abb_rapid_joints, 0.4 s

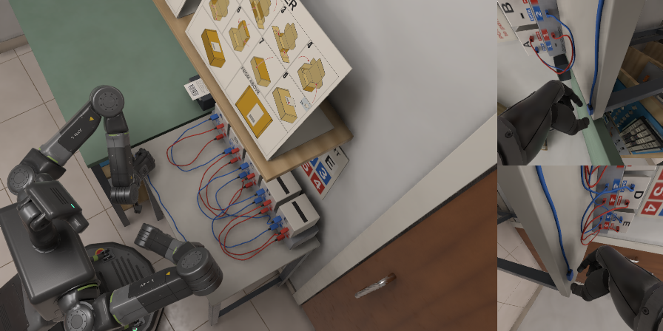R joints 121 11 -133 131 64 -107 99, 395 -209 28, 1 -80 -60, 100 1 0, 14, tips 15 26 125, 15 67 125, 6 43 74, -10 40 66, -22 39 60. L joints 117 22 -134 135 55 -115 94, 386 267 27, -1 85 -53, -100 -1 1, 14, tips 15 -27 125, 15 -68 125, 7 -44 74, -10 -40 66, -21 -39 60. Torso joints 183. Base. Camera 269 -489 1544, 27 32 -91, 86 -50 8
T_ROB_R: MoveAbsJ [121.4,11.4,-132.9,131.2,64.5,-106.7,99.4], vmax, fine, tool0;
T_ROB_R: g_MoveTo 14.2;
T_ROB_R: Set_thumb [15.3,26.0,124.6];
T_ROB_R: Set_index [15.4,67.3,125.4];
T_ROB_R: Set_middle [6.0,43.3,73.8];
T_ROB_R: Set_ring [-10.2,40.4,66.2];
T_ROB_R: Set_little [-21.8,38.8,59.9];
T_ROB_L: MoveAbsJ [116.6,22.0,-134.5,135.4,55.2,-115.0,94.2], vmax, fine, tool0;
T_ROB_L: g_MoveTo 14.0;
T_ROB_L: Set_thumb [14.6,-26.6,124.6];
T_ROB_L: Set_index [14.8,-67.6,125.3];
T_ROB_L: Set_middle [6.5,-43.7,74.2];
T_ROB_L: Set_ring [-9.6,-40.0,65.6];
T_ROB_L: Set_little [-21.4,-38.7,59.8];
Set_torso [183.4];
Set_base [0.0,0.0,0.0];

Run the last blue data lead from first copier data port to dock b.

T_ROB_R: MoveAbsJ [118.6,8.5,-134.9,129.3,63.3,-107.8,100.3], vmax, fine, tool0;
T_ROB_R: g_MoveTo 14.0;
T_ROB_R: Set_thumb [15.4,25.6,124.5];
T_ROB_R: Set_index [15.2,67.0,125.4];
T_ROB_R: Set_middle [6.0,43.2,73.9];
T_ROB_R: Set_ring [-10.2,40.1,65.6];
T_ROB_R: Set_little [-21.5,38.7,60.0];
T_ROB_L: MoveAbsJ [116.8,13.6,-140.9,132.1,58.7,-112.6,99.1], vmax, fine, tool0;
T_ROB_L: g_MoveTo 13.6;
T_ROB_L: Set_thumb [14.6,-26.7,124.6];
T_ROB_L: Set_index [14.6,-67.3,125.2];
T_ROB_L: Set_middle [6.5,-43.1,73.8];
T_ROB_L: Set_ring [-9.6,-39.9,65.6];
T_ROB_L: Set_little [-21.2,-38.6,59.9];
Set_torso [182.4];
Set_base [-0.1,0.0,0.0];
